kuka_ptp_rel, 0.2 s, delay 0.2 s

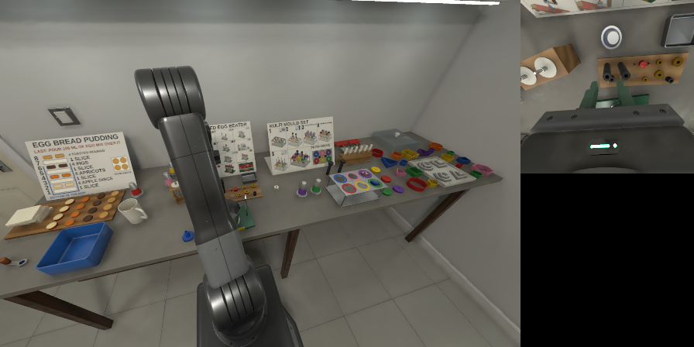R joints -11 38 80 0 61 11, 585 36 143, 0 0 -100, 0 -100 0, 34. Torso joints 474. Base. Camera -86 -22 685, 74 -20 -65, -27 -96 0

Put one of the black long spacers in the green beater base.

PTP_REL {A1 0.00, A2 1.60, A3 0.85, A4 0.00, A5 -2.46, A6 0.00}
